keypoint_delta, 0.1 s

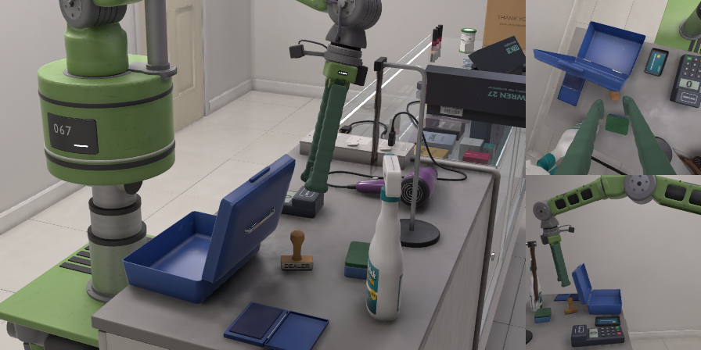R 102 526 1312, -20 97 -16, -5 15 99, 50. Camera 707, 0 37 93, 100 -1 0

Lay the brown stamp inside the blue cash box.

R492543492500500499501500499
